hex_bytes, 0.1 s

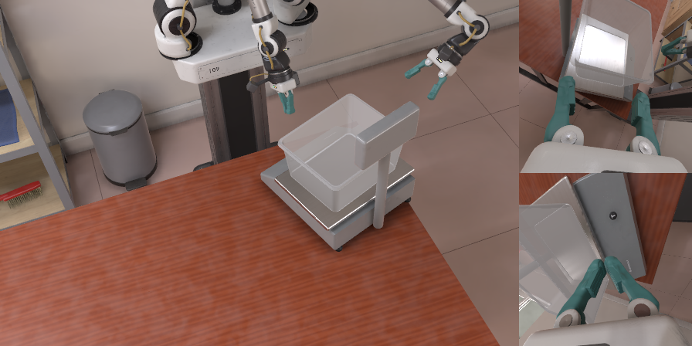R -16 1350 1383, 19 91 -38, -47 42 78, 0. L 329 1237 1331, -70 62 -36, -57 -17 80, 72. Camera 1570, -6 76 65, 100 7 0

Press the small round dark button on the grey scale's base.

86986A8F38507B184AFFF7FF7FC801800800800000
